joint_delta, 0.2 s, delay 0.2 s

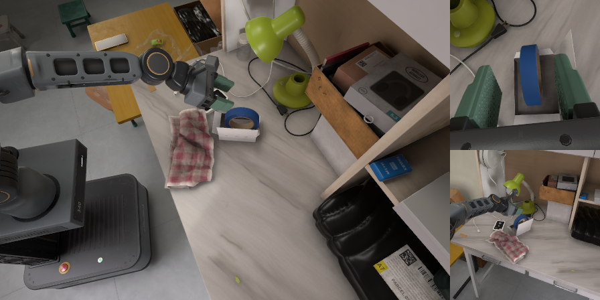R joints -11 25 84 127 -24 66, 703 58 177, 83 -18 -53, -23 -97 -4, 53. Torso joints 274. Camera 625 -355 692, 7 45 -89, 98 -21 -2

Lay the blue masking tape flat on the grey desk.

R490550431532430477500
